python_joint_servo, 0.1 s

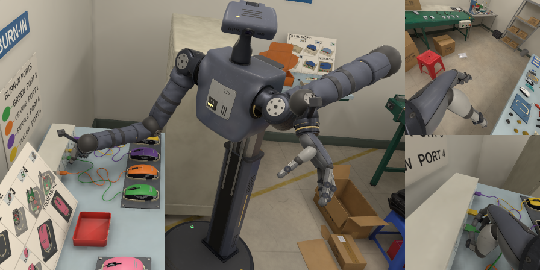R joints 18 12 -5 82 -31 -107 134, 498 -426 31, 33 -30 -90, -68 -73 0, 5, tips 17 32 107, 18 60 109, 7 45 62, -10 43 56, -22 41 51. L joints 36 145 -26 142 83 -65 167, 336 488 465, 74 11 -66, 35 -90 24, 96, tips 15 12 123, 21 -106 124, 4 -106 125, -13 -107 122, -28 -104 102. Torso joints 771. Base. Camera 1020 749 991, -63 -56 -53, -72 68 14
right.servo_j([0.312, 0.217, -0.087, 1.428, -0.545, -1.870, 2.345])
right.gripper.move(0.005)
right.move_thumb(0.017, 0.032, 0.107)
right.move_index(0.018, 0.060, 0.109)
right.move_middle(0.007, 0.045, 0.062)
right.move_ring(-0.010, 0.043, 0.056)
right.move_little(-0.022, 0.041, 0.051)
left.servo_j([0.620, 2.533, -0.456, 2.473, 1.452, -1.132, 2.919])
left.gripper.move(0.096)
left.move_thumb(0.015, 0.012, 0.123)
left.move_index(0.021, -0.106, 0.124)
left.move_middle(0.004, -0.106, 0.125)
left.move_ring(-0.013, -0.107, 0.122)
left.move_little(-0.028, -0.104, 0.102)
torso.move(0.771)
base.move(0.000, 0.000, 0.000)

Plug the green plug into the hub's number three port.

right.servo_j([0.339, 0.222, -0.079, 1.387, -0.541, -1.851, 2.345])
right.gripper.move(0.000)
right.move_thumb(0.022, 0.058, 0.090)
right.move_index(0.024, 0.034, 0.089)
right.move_middle(0.007, 0.045, 0.063)
right.move_little(-0.021, 0.042, 0.051)
left.servo_j([0.612, 2.532, -0.446, 2.473, 1.453, -1.135, 2.925])
